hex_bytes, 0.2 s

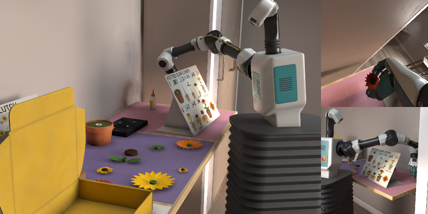R 124 489 2322, 1 100 0, 95 -1 30, 48, tips 15 11 124, 21 73 125, 4 75 126, -12 68 122, -28 70 109. Base. Camera 573, 0 24 97, 100 -2 0

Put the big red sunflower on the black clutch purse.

80B7F77F680E810807A7B800800800800800800800800800800800800800800800800800800
